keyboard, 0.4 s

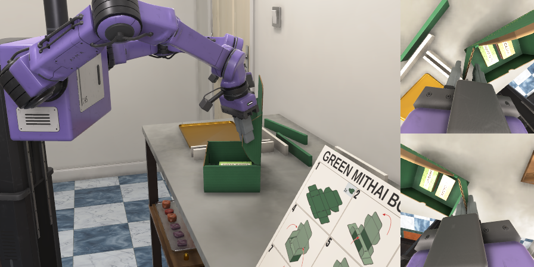R 112 371 1258, 23 96 18, 57 2 -82, 6. L 132 373 1532, 20 96 -21, -68 -2 -73, 30. Base. Camera 539, -1 27 96, 100 3 0

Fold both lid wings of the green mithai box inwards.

R> x6 L> a13 r34 w16 k1 e1
